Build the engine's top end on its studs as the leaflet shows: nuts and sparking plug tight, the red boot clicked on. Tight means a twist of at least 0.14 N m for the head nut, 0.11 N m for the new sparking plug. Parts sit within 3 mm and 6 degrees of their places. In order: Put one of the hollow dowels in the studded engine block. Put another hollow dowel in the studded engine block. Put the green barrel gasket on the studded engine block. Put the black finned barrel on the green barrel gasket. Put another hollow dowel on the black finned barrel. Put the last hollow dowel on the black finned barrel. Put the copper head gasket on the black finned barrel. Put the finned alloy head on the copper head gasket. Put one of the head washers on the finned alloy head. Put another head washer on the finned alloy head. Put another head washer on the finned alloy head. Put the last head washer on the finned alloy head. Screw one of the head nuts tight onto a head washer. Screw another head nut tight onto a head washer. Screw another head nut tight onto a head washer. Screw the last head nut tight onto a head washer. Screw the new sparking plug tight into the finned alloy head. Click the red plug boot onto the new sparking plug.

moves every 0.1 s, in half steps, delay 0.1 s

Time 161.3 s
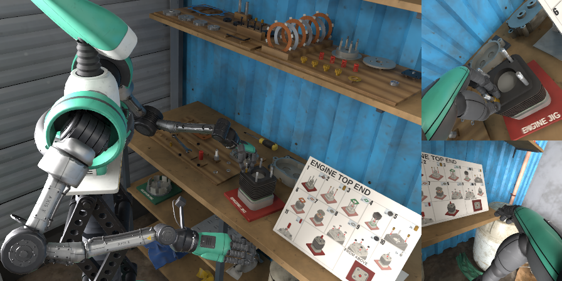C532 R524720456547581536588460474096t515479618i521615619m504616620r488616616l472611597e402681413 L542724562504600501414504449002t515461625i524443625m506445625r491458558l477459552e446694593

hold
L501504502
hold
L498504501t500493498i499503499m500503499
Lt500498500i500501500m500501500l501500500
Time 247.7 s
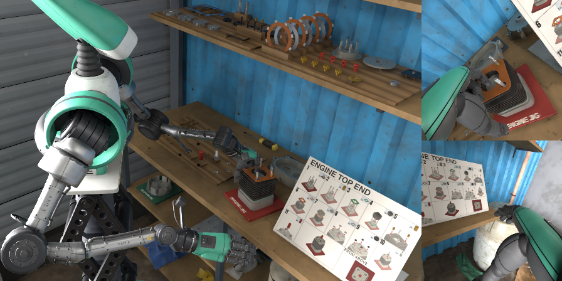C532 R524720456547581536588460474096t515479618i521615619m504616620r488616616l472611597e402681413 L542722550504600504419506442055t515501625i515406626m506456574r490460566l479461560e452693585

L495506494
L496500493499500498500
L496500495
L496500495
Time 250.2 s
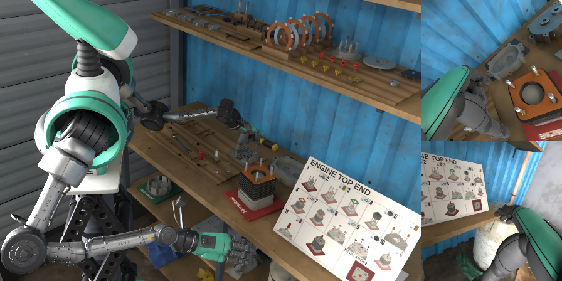C532 R524720456547581536588460474096t515479618i521615619m504616620r488616616l472611597e402681413 L543706572503600503421504439062t515506625i514401626m506456574r490460566l479461560e453689595

L503546605500496500500
L503558608500496500500
L503560608500494500500e465492543
L503560608500494500500
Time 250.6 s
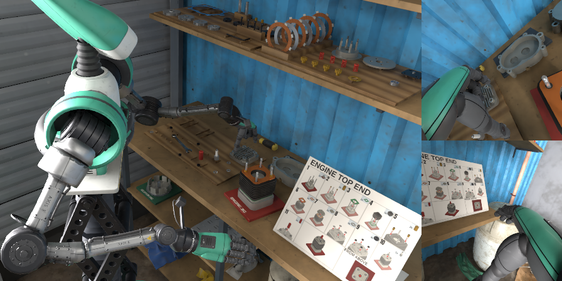C532 R524720456547581536588460474096t515479618i521615619m504616620r488616616l472611597e402681413 L543716594503600502422503437062t515506625i514401626m506456574r490460566l479461560e445689604

L503560608500496500500
L503562608498496501500
L503562608500496500500
L502560601500496500500
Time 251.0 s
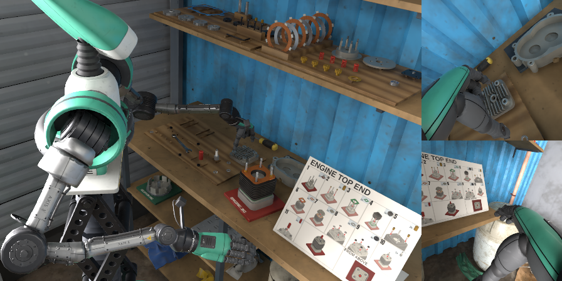C532 R524720456547581536588460474096t515479618i521615619m504616620r488616616l472611597e402680413 L544729617501600501425502434062t515506625i514401626m506456574r490460566l479461560e440687611

L502558592500496500500
L501552572500496500500
L501542554
L502530530
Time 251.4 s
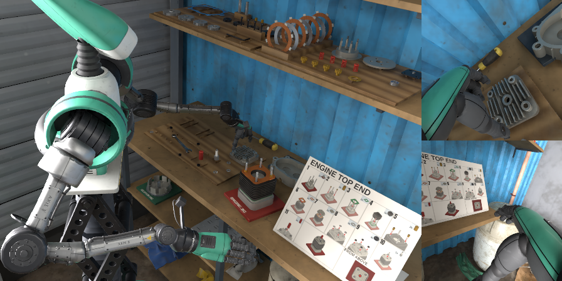C532 R524720456547581536588460474096t515479618i521615619m504616620r488616616l472611597e402681413 L545741635501600501426501432062t515506625i514401626m506456574r490460566l479461560e440685613

L502520512
hold
L500502500
hold
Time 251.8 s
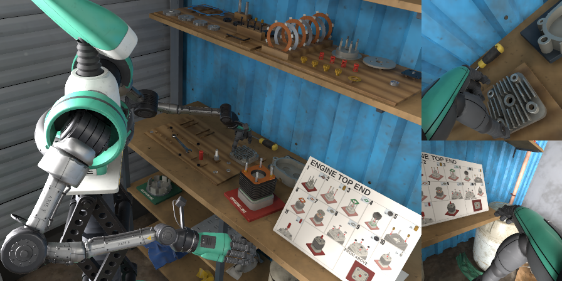C532 R524720456547581536588460474096t515479618i521615619m504616620r488616616l472611597e402681413 L545745637501600502426502432062t515506625i514401626m506456574r490460566l479461560e441685612

hold
Lt500501500i501498499m500500501
Lt500508498i502490496m499496513r500500506l500500501
Lt500519492i504478489m498476533r499492527l501500515
Lt501525486i505474484m498436537r495454547l497480540
Lt499521485i504484488m499423518r497420534l492438538
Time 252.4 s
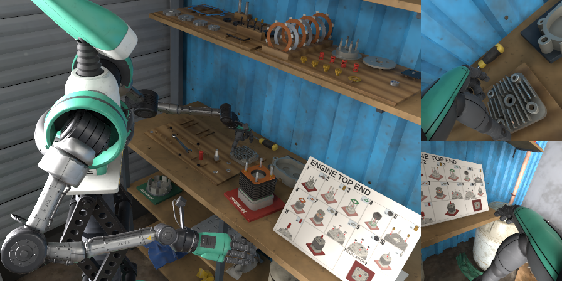C532 R524720456547581536588460474096t515479618i521615619m504616620r488616616l472611597e402681413 L545745637501600502426502432079t515515622i517390621m505451592r489460577l479462564e441685612

Lt499512489i503490491m500445500r499422508l489418507
Lt500505494i501495496m500476494l493441486
Lm500490496r501483491l500475484
Ll501493493
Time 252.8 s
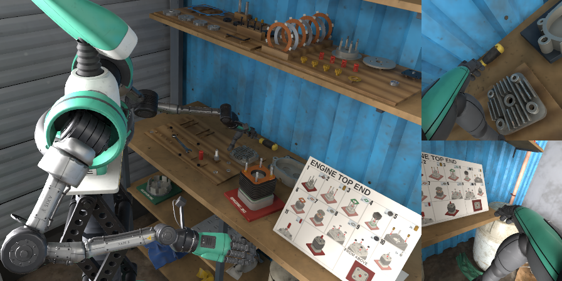C532 R524720456547581536588460474096t515479618i521615619m504616620r488616616l472611597e402681413 L545745637501600502426502432096t515536606i521371607m504374611r488373607l468381590e441685612

L500500500t500495506i500506505m500504505r500507506l503505505
L503504497t500489510i500511510m500512510r500512510l502508508
L505506493t500488509i500512510m500512509r500512509l501504505
L506508492t500491506i500506504m500506504r500505504l501503503
